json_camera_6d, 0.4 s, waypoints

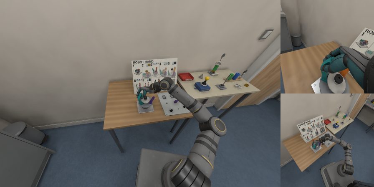R -5 30 661, -43 80 42, -60 -60 53, 13, tips 12 28 106, 18 54 107, 4 54 107. Base. Head 9 46. Camera 640, 0 -70 -72
{"arm": {"position": [-0.005, 0.030, 0.661], "rotation": [-0.679, 0.025, -0.734, -0.597, -0.600, 0.532], "gripper": 0.013, "thumb": [0.012, 0.028, 0.106], "index": [0.018, 0.054, 0.107], "middle": [0.004, 0.054, 0.107]}, "base": [0.000, 0.000, 0.000], "head": [0.155, 0.798]}

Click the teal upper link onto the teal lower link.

{"arm": {"position": [-0.004, 0.026, 0.658], "rotation": [-0.662, -0.037, -0.749, -0.580, -0.607, 0.543], "gripper": 0.000, "thumb": [0.014, 0.052, 0.097], "index": [0.018, 0.042, 0.104], "middle": [0.004, 0.040, 0.101]}, "base": [0.000, 0.000, 0.000], "head": [0.156, 0.798]}
